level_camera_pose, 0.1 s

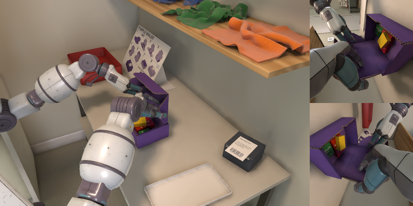R 9 623 840, 76 54 37, -44 -1 90, 51, tips 21 15 153, 30 80 155, 6 93 155. L -83 622 1005, 71 53 47, -55 -1 83, 48, tips 21 -16 153, 30 -85 154, 6 -82 154. Base. Camera 779, -1 58 82, 100 1 0
R502656460576554537456499590051t500500500i500500500m500500500 L479656501571553547445499583048t500500500i500500500m500500500 B500500500

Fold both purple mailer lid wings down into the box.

R500656462578553533462500592046t500503500i500495500 L480656498568553551440499580042t500498500i500503500m500504500
